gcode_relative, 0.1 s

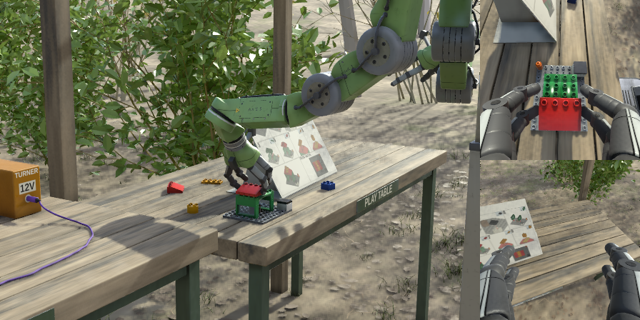R 354 -618 339, 77 -26 -58, -31 -95 1, 126, tips 18 -74 147, 18 74 147, -18 74 147, -18 -74 147. L 540 21 92, 0 -57 -82, -100 0 0, 56, tips 18 36 147, 18 -36 147, -18 -37 146, -18 38 146. Base. Camera -492 1719 585, 52 -83 -21, -84 -54 0

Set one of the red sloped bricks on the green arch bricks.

T1 G91 G1 X0.4 Y-0.1 Z-0.2
T2 G91 G1 X0.0 Y0.0 Z0.0 A0.0 B0.0 C0.0 S56.8
